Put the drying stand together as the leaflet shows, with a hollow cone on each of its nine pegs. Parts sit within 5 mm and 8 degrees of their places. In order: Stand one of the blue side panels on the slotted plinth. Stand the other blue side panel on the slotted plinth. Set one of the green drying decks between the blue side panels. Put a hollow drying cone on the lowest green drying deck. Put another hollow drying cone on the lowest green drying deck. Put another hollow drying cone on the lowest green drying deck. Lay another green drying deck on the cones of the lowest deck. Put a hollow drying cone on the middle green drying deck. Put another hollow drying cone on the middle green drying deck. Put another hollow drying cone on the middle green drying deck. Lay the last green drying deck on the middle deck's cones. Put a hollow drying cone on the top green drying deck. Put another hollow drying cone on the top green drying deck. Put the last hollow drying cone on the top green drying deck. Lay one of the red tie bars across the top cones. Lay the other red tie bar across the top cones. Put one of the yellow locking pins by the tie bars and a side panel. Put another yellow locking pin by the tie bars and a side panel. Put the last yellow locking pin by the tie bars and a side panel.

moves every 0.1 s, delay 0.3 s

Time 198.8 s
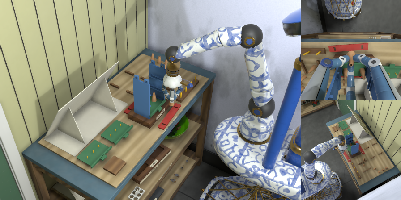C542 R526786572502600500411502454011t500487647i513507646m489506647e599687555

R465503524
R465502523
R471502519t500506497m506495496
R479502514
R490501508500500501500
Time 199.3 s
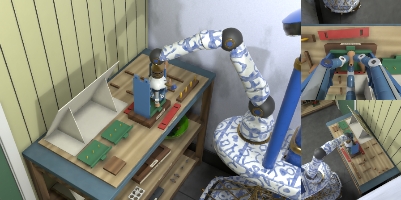C542 R509792580502600499411502455011t500487647i513507646m489506647e582696564

R497500503
hold
hold
hold
hold
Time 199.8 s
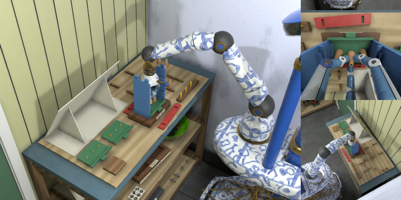C542 R501793585502600499411501454011t500487646i513507646m489506647e575702568

R501500501
R501502501
R500504501
R500507501
R500508500
R500506500
R500505500
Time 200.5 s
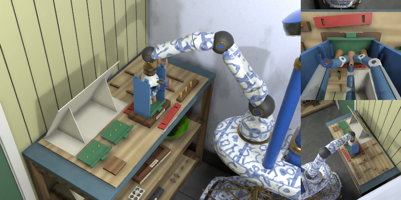C542 R501794585501600499411501454011t500487646i513507646m489506647e575702568

hold
hold
hold
Rt500503499i497498499m503498499
Rt500499500i499500500m501500500
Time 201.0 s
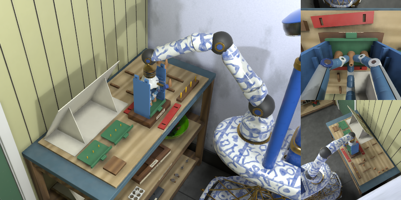C542 R501796586501600499411501454011t500487646i513507646m489506647e574703569

Ri501500500m499500500
Rt500498500i501501500m499501500
Ri502501499m498501499
Rt500497500i502502500m498501500
Rt500497500i502501500m496502500
Rt500497500m497502500
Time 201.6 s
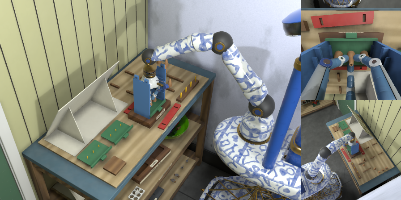C542 R501796586501600499411501454015t500485647i514508647m487507647e574703569

Ri501501500
hold
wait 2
R500493499t500495500i505503500m496503500
R501485498t500489500i510505500m491506500
R509479494t500487500i511506500m489507500
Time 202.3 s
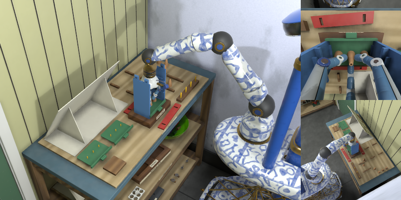C542 R501796586501600499411501454022t500481647i516510647m483509647e574703569

R519478488
R533483479
R542491471
R542497465501500500500
R535500461501500501500
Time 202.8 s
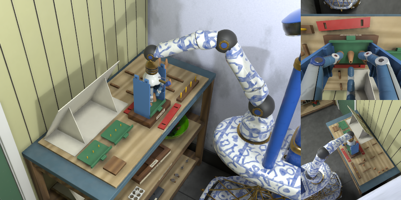C542 R505789583501600499411501454046t500468647i527515647m474515647e579698566

R516503454502500503500
R497506450503500504500
R480508451503500505500
R470508457503500506500
R461508464503500506500
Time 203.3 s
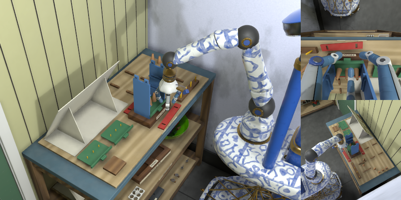C542 R522787565498600502411499455049t500467647i528516647m472517647e596688554

R455509467504500506500
R452509469504500507500
R452508470504499507500
R453508471503499507500
R452509470503500508500
